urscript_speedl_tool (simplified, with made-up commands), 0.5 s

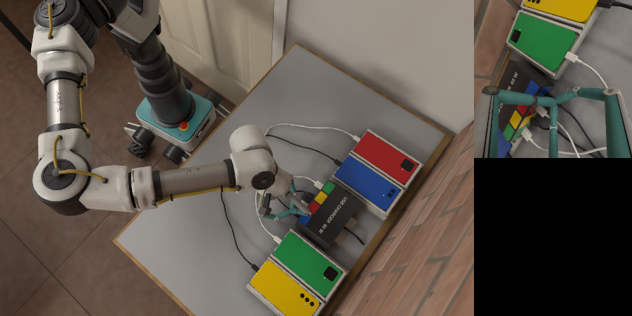R 96 950 201, 39 86 -32, -66 50 55, 0, tips 0 0 163, 6 6 167, -7 5 167. Camera 955, -6 93 36, 100 6 0

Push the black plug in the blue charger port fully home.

speedl(in_tool([0.001, 0.003, 0.001, 0.00, 0.00, 0.00]), a=5)
rq_move(244)
set_thumb([0.000, 0.000, 0.000])
set_index([0.000, 0.000, 0.000])
set_middle([0.000, 0.000, 0.000])
